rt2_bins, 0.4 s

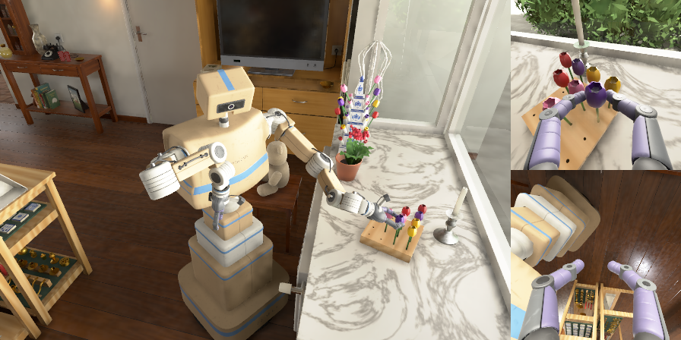R 245 -208 236, -15 -5 -99, 62 -78 -5, 36, tips 0 -27 146, 0 26 147. L 667 353 173, 52 71 -47, 81 -59 0, 26, tips 0 21 146, 0 -21 146. Base. Camera 1056 -715 1110, -63 54 -56, 66 75 -2

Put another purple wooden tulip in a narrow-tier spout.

0 128 128 128 128 128 128 183 128 128 128 128 128 128 117 118 186 124 137 106 233 128 128 128 128 128 128 128 128 128
